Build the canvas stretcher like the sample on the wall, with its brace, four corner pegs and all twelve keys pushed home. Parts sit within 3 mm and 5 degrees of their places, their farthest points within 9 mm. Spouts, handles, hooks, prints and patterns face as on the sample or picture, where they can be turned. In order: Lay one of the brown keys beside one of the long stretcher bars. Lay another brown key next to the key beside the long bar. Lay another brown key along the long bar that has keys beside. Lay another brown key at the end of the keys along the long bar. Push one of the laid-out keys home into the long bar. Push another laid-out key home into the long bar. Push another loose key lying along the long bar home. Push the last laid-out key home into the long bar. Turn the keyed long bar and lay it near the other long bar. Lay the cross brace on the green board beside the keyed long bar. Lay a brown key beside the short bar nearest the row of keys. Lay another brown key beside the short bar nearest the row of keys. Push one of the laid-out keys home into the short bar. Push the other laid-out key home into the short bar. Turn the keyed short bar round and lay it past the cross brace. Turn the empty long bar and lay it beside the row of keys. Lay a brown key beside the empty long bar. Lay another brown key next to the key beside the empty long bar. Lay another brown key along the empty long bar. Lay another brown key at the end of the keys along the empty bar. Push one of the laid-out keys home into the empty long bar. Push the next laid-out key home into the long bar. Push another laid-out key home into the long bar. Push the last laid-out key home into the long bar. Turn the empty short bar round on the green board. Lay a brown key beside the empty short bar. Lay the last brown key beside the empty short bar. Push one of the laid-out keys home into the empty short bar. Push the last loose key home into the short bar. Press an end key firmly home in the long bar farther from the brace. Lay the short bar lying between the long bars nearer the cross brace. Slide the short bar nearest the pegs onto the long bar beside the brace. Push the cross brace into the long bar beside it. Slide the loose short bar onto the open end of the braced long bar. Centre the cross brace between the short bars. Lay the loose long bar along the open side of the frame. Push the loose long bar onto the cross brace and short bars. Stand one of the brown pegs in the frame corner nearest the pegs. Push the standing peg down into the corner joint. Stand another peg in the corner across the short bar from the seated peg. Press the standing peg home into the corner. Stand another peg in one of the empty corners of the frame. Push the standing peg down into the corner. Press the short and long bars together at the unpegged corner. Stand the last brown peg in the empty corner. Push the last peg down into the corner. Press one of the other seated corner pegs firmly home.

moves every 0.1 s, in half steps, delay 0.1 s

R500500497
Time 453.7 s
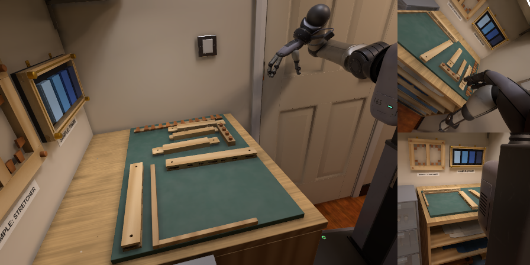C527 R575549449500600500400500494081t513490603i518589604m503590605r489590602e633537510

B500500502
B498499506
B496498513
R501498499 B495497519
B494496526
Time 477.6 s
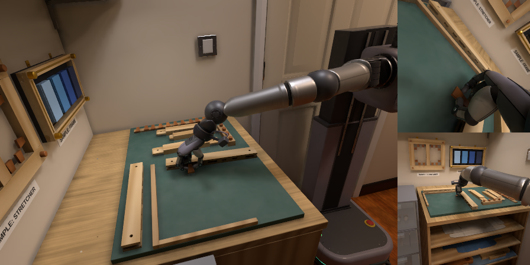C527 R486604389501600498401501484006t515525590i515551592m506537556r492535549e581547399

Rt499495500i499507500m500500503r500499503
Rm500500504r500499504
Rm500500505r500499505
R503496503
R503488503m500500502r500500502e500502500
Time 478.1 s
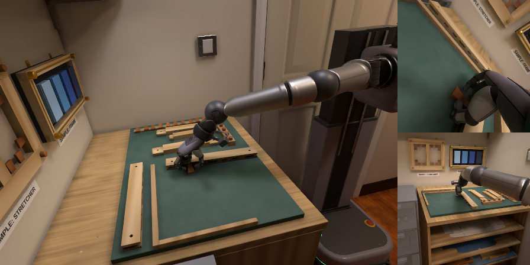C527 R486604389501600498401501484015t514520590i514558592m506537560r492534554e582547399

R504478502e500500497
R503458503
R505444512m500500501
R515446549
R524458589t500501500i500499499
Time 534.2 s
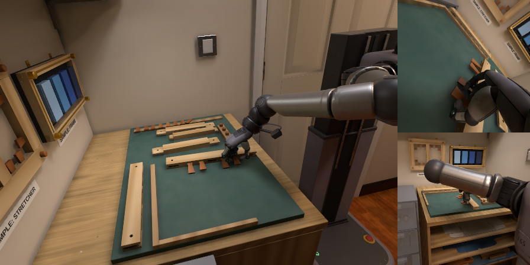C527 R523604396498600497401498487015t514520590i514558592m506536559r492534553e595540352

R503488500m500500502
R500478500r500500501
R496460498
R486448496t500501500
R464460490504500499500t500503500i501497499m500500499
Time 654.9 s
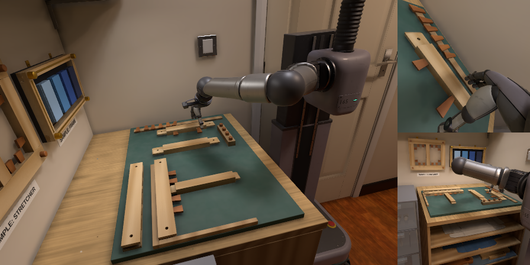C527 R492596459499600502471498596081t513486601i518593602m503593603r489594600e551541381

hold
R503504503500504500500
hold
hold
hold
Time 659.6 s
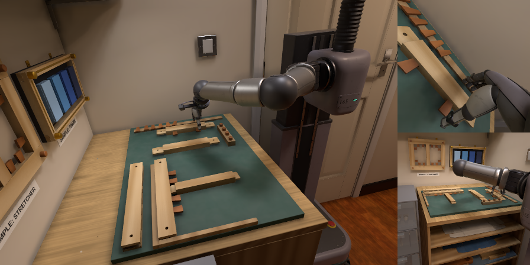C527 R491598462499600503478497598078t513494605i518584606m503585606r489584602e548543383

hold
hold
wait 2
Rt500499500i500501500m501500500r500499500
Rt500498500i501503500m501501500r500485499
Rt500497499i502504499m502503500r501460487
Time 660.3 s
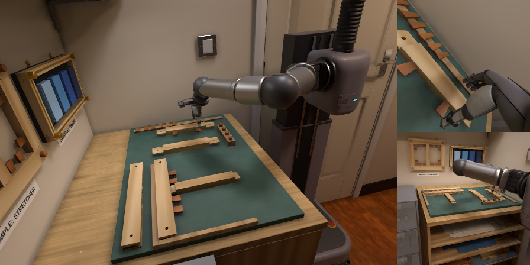C527 R491596462500600503478497598079t513494604i518585605m503585606r489583602e548543383

Rt500496499i502503499m502504500r502454466
Rm501504500r502468456
hold
hold
hold
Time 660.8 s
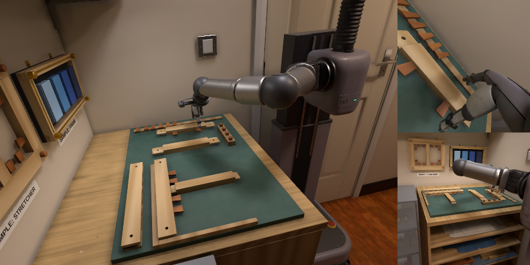C527 R491596462500600503478497598081t513490603i520588605m505590606r491533557e548543383

R489490502499502501500
R473482503497504500500t500504501i500496500m500496499
R447482504496506498500t500511501i500488500m500488499
R429492505494508500500t500513501i500489500
R436508504494508500500t500513500i500493499m500487500
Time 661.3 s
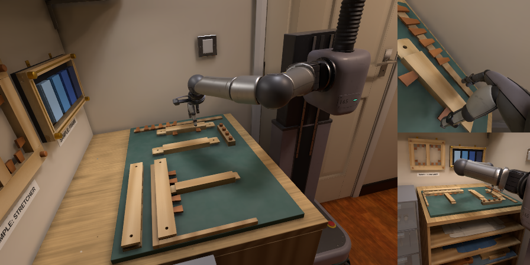C527 R486594463500600502480498598071t513497605i519578607m505582605r491533556e545543385

R456518505t500504500m500494501
R479516503t500504500i500496500m500495501
R493510501t500508500m500497500r500500499
Rt500502500i500498500m500498500
Rt500507500i500496500m500495499
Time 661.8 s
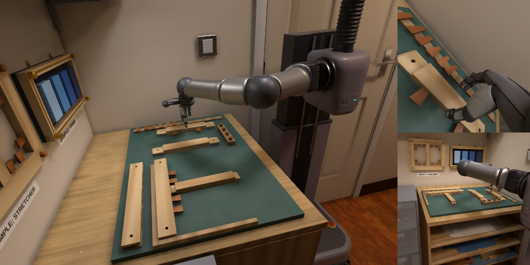C527 R478596463500600500483500599051t513509605i519572605m505572605r491533556e539545390

Rt500498500i501500500m501500500
Rm500501500
R501504499i500501500
R501518499m500501500
R501530499e500518497
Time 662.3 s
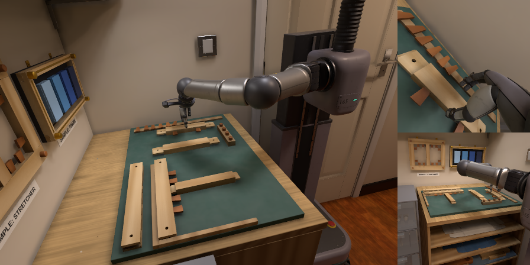C527 R478597463500600500483500599051t513508605i520571605m505571605r491533555e539545390

R501534499e499518499
R501528499e497510503
R503518500e499506501
Re500504500
hold
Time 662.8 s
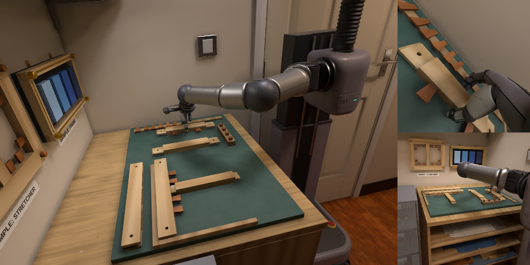C527 R478603463500600500483500599051t513507605i520571605m505571605r491533555e539547390

Rt500505500i500495500m500495500
hold
Ri500495500m500495500
Rt500504500i500495500m500495500
Rt500504500i500495500m500495500
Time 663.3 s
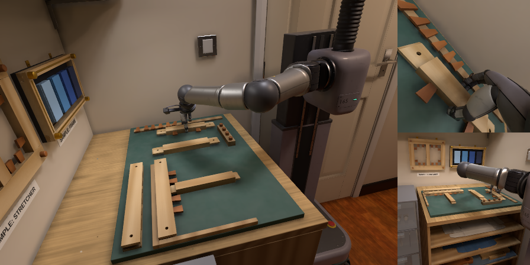C527 R478603463500600500483500599041t513512605i520565605m505565605r491533555e539547390

Rt500504500i500495500m500495500
Rt500500499i500499500m500499500
Rt500507499i500497499m500497499
Rt501514498i499494499m500495498r500500498
Rt501518497i499492499m500493498
Rr500500497
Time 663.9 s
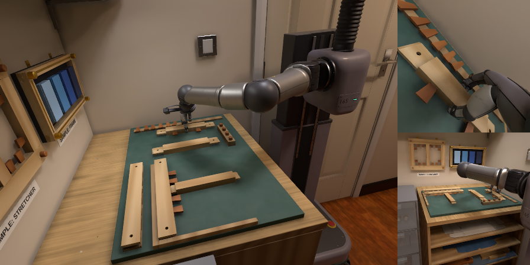C527 R478603463500600500483500599035t513515604i520563606m506563605r491533553e539547390

Rt501518496i499490498m499491498
Rr500500498
Rr500500498
hold
Rr500501498
R503494500
R503474500
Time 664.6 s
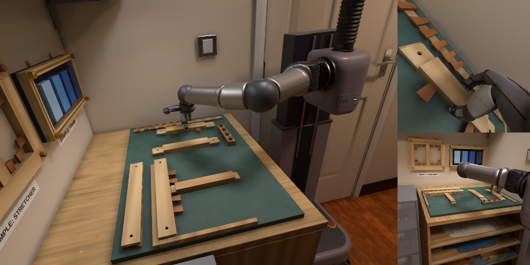C527 R478603463500600500483500599035t513515604i519562605m505562605r491534550e539547390

R503450497500498500500r500501498
R506432486500490500500
R510426469500478500500
R517444447500460500500
R522466429500444500500
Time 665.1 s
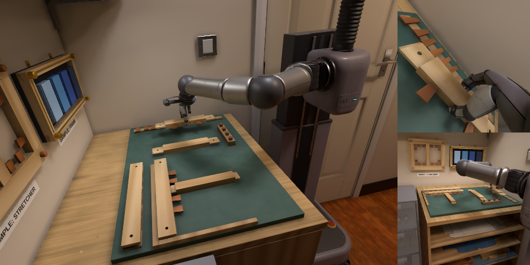C527 R479592459500600500473500596035t513515604i519562605m505562605r491535547e543543387

R526486415501434501500
R526494409501428501500e580446463
R527496408500428500500
R527496408500428500500
R529496409500428500500
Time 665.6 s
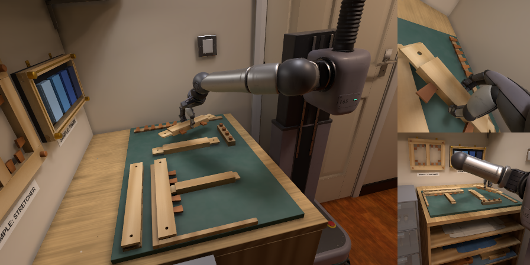C527 R484590441500600500431500572035t513515604i519562605m505562605r491535547e559531379

R529498409500428500500e564432502
R529498409500428500500e558438507
R527498408500426500500e551448508
R527498408500426500500
R526496409501426501500
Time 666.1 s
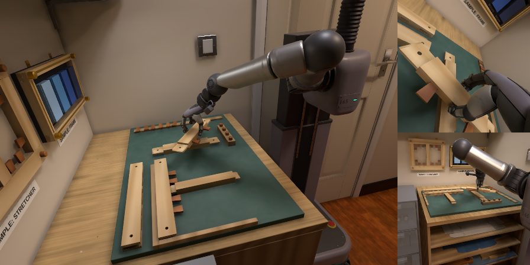C527 R489590422500600499404500529035t513515604i519562605m505562605r491535547e571519380

R527498408501428501500
R527498408500426500500
R527498408500426500500
R527498408500426500500
R526498409500428500500e517498498
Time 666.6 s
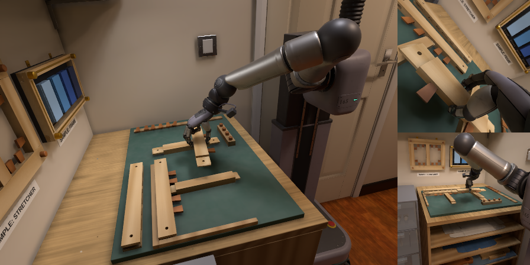C527 R494590403500600500402500478035t513515604i519562605m505562605r491535547e577515381

R527498408500428500500
R527498408500428500500
R527498408499426501500
R527498408499426501500
R527496408497426500500t500518496m500491497r500501499
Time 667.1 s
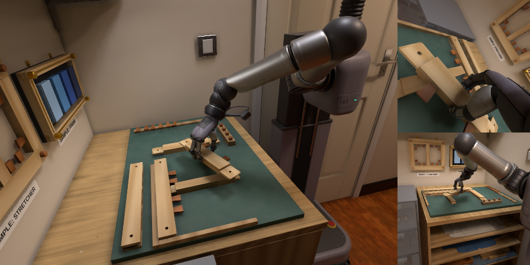C527 R499590386500600500422500437035t513515604i519562605m505562605r491535547e579515381

R527496408499428499500e489502499
R526496409500428500500
R529498409500428500500
R529498409500428500500
R529498409500428500500
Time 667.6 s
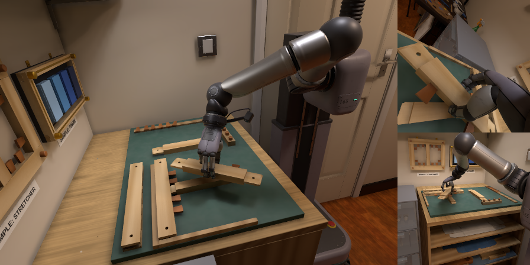C527 R505590365500600500468500405035t512515604i519562605m505562605r491536547e576515381

R527498411499428499500e472518496
R524500419497430500500e469522496
R521502430497436500500
R515512446499454501500
R513526461500472500500
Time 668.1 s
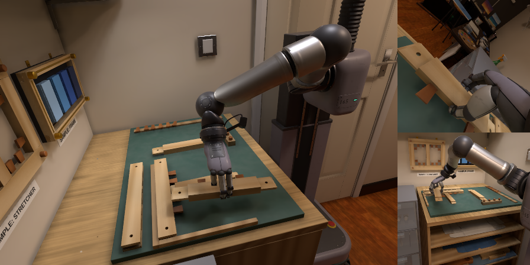C527 R509591349500600500514500401035t512515604i519562605m505562605r491536547e571519380

R508540476500486500500
R506548489
R503550497
R503546500e489528491
R501532501
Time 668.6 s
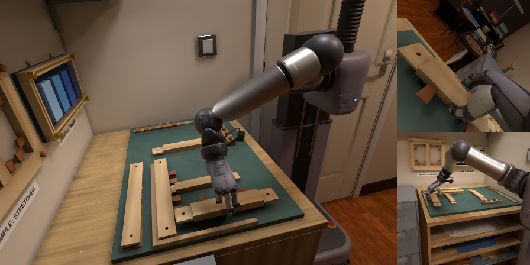C527 R510600346500600500520500402035t512515604i519562605m505562605r491536547e567524379

hold
hold
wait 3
Rt501513498i500493499m500493498
Rt500505500i500498500m500498500
Rt500499500i500501500m500501500
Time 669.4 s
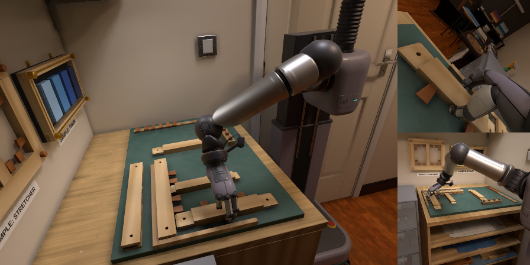C527 R510603346500600500520500402035t512515604i519562605m505562605r491536547e567525378

Rt500498500i500502500m500502500
Rt500497500i500503500m500503500
Rt500496500i500504500m500504500
Ri500506500m500505500r500499504
hold
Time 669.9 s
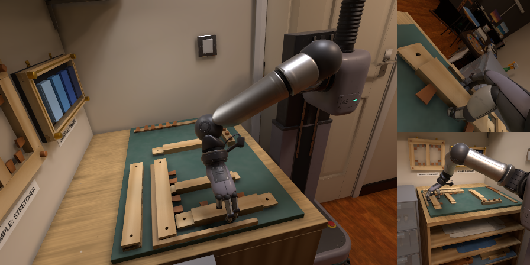C527 R510603346500600500520500402046t512509605i520567606m505568605r491536547e567525378

Rt501499500r500500505
Rm500501500r500499505
hold
R501496501493500498500r500499503
R503494503485500498500
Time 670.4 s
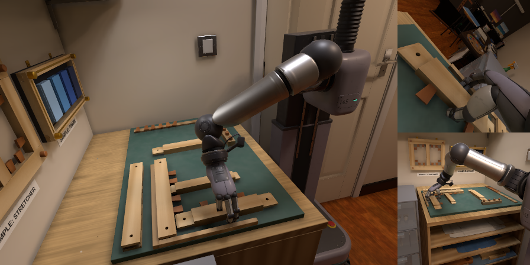C527 R510603346500600499520499402049t513509605i520570606m505570605r491534554e567525378

R501492504475500496500
R501490504471500494500
R501490499473500494500
R503492489480500496500
R505496479
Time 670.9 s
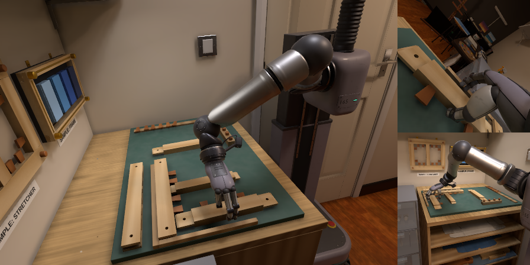C527 R510601345504598482520482404049t513508605i520570606m505570605r491534555e563522381

R508498474
R507498475
R505498479
R505498488
Rt500501500
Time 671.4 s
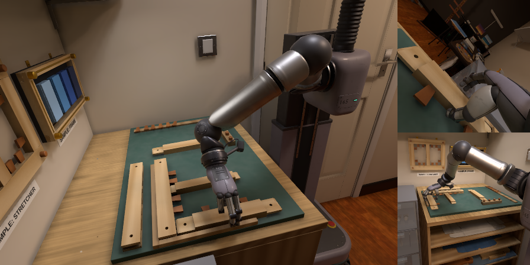C527 R511601341504598480520480404049t513508605i520570606m505570605r491534555e563523381

hold
hold
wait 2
R500494506
R498488510
R494470511e504492502
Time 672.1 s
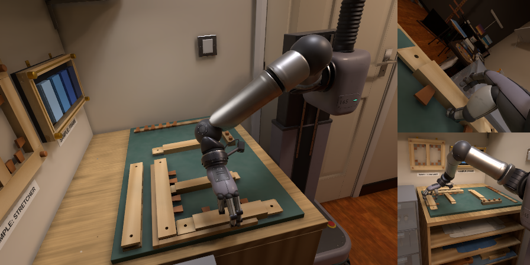C527 R511601341504598480520480404049t513509605i520570606m505570605r491534555e563523381

R487454512500504500500
R464454517503526497500
R435464524507552496500t500498500i500501500m500502500
R403480533509574495500
R382488539510588493500e484512501
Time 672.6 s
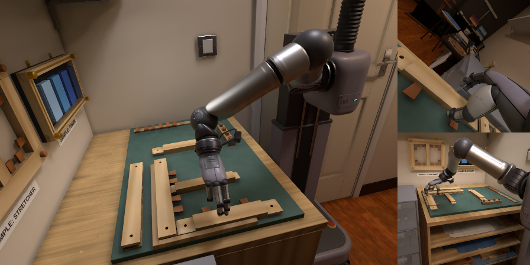C527 R504594344502598482503482402050t513508605i520571606m505571605r491534555e564520382

R372494543510594493500e480524496
R367496544510598493500
R366498543512598495500
R366498543512598495500
R365498544512598495500e456568496
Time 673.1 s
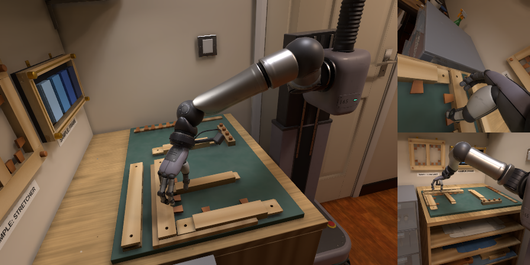C527 R477593352499600491441492420052t513507605i520571606m505571605r491534555e559524382

R366496543510598496500e446584500
R376496539510592496500e441594510
R395500533510584496500e434594522
R425510525507558499500
R452520519504534502500
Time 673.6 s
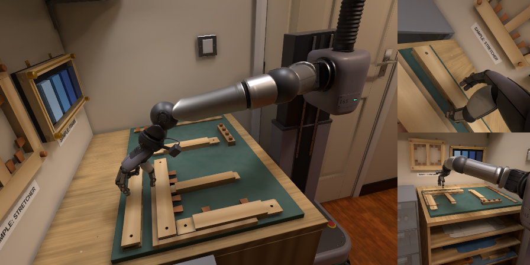C527 R452593360500600499405500470052t513507605i520571606m505571605r491534555e548540383

R477518510
hold
hold
hold
hold
R503512500
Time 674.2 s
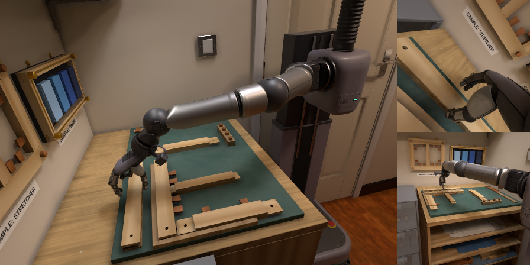C527 R448596362499600500402499480052t513507605i520571606m505571605r491534555e543546386

R503526500499500499500
R503534500
R501534501
R501522501
hold
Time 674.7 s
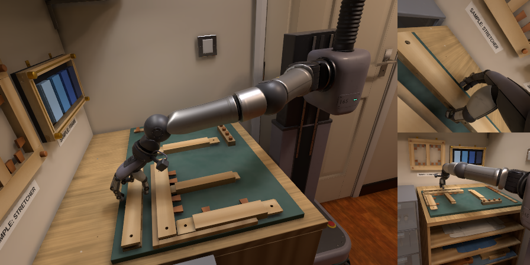C527 R448602362500600500402500480052t513507605i520571606m505571605r491534555e542548386

hold
R504500502t500504500i500497500m500496500
Rt500505500i500496500m500495500
Ri500496500m500495500
Rt500504500i500495500m500495500
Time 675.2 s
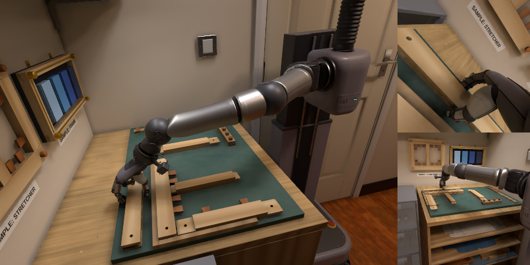C527 R448603362500600500402500480045t513511605i520568606m505568605r491534555e543549386

Rt500504500i500495500m500495500
Rt500504500i500495500m500495500
Rt500504500i500494500m500495500
Rt500503499i500498499m500498499
Rt500510498i500496499m500496498r500500499
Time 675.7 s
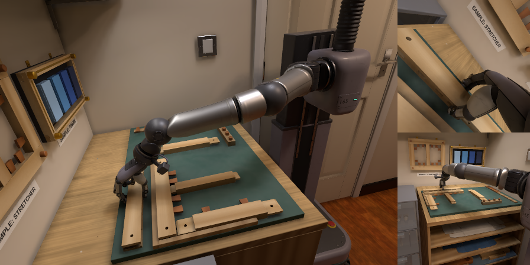C527 R448603362500600500402500480037t513513605i520562606m505562606r491534555e543549386

Rt501517497i499494499m500494498r500500497
Rt501518497i499492499m500492498
Ri499491498m500491497
Ri499490498m500490497r500500498
Rr500500498
Rt501517496r500500498
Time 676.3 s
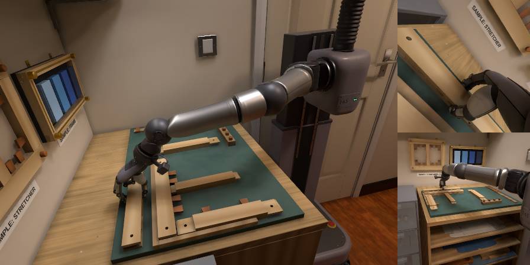C527 R448603362500600500402500480034t513515604i520562605m506562605r491534551e543549386

hold
Rr500501498
hold
hold
Rt502517496r500501498
R503496503
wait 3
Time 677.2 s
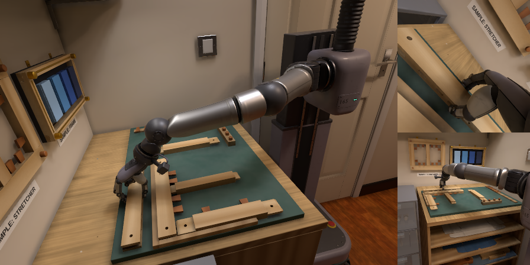C527 R448603362500600500402500480034t513515604i520562605m506562605r491536547e543548386

R503472500
R503448503500502500500
R505428520500508500500
R509424543500518500500e518468490
R513442577500536500500e529480482
R517466608500552500500
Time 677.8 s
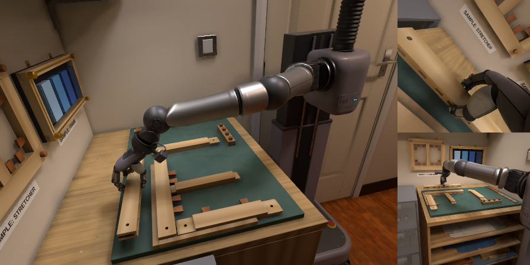C527 R448594364500600500401500483034t513515604i520562605m506562605r491536547e544544385

R520484630501562501500
R523494641501566501500
R522496644501566501500e515514489
R524498646500568500500e502522496
R522498644501568499500
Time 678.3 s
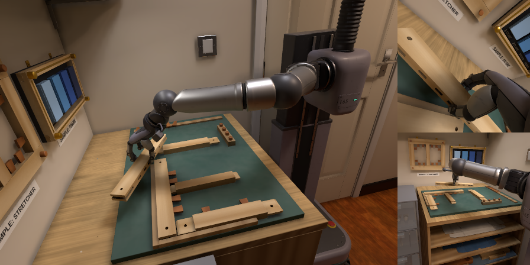C527 R452590392500600500404500528034t513515604i520562605m506562605r491536547e550544381

R522498644501568499500
R522496644501568499500
R522496644500568500500e468524521
R524496643500568500500
R524498643501568501500
